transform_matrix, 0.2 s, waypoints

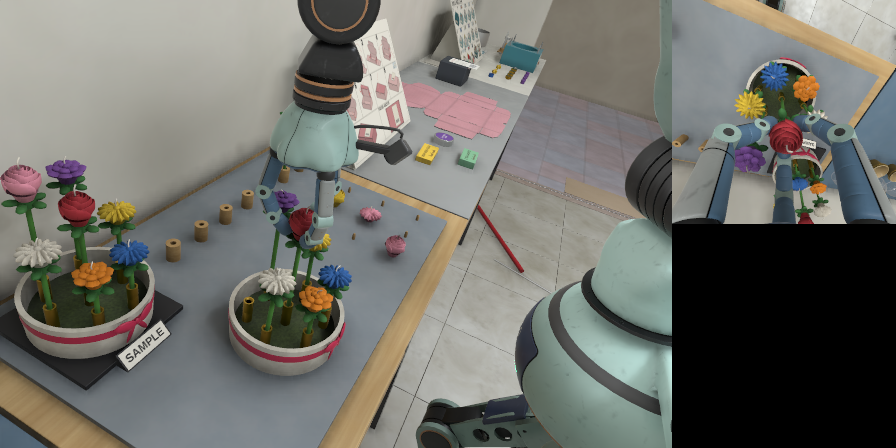R 369 212 190, -4 4 -100, 19 98 3, 20, tips 0 -17 147, 17 10 147, -15 9 146. Base. Camera 186 638 512, 26 -79 -55, -89 -42 18
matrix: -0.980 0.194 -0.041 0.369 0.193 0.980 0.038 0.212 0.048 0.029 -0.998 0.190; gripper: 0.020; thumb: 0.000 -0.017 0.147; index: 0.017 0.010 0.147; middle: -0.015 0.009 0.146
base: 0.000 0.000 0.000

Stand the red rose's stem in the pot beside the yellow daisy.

matrix: -0.980 0.194 -0.041 0.367 0.193 0.980 0.038 0.211 0.048 0.030 -0.998 0.180; gripper: 0.006; thumb: 0.000 -0.010 0.144; index: 0.011 0.004 0.144; middle: -0.011 0.006 0.144
